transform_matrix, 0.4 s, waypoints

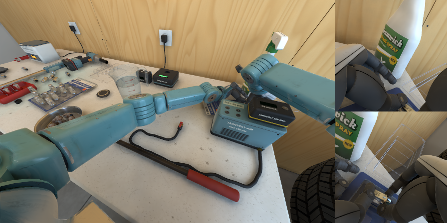R 770 -99 26, 15 8 -98, 50 -87 0, 7, tips 15 31 124, 16 62 126, 6 43 74. L 819 -72 28, 19 -89 -42, -98 -18 -5, 12, tips 18 -28 124, 16 -67 125, 7 -44 75. Base. Head 30 45. Camera 268 41 362, 61 35 -71, 50 -87 0
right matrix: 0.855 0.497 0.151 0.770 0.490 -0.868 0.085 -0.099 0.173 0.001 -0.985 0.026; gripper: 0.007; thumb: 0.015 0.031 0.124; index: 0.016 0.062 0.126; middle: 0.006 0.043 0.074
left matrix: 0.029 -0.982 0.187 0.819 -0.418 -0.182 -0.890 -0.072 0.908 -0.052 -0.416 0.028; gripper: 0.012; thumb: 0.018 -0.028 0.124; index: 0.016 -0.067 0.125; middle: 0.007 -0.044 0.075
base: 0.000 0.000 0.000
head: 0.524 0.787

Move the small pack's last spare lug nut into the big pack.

right matrix: 0.855 0.497 0.150 0.771 0.490 -0.868 0.085 -0.098 0.172 0.001 -0.985 0.026; gripper: 0.000; thumb: 0.017 0.049 0.119; index: 0.018 0.044 0.119; middle: 0.006 0.043 0.068
left matrix: 0.028 -0.982 0.187 0.819 -0.423 -0.182 -0.888 -0.071 0.906 -0.054 -0.420 0.027; gripper: 0.017; thumb: 0.011 -0.024 0.124; index: 0.015 -0.067 0.125
head: 0.522 0.787
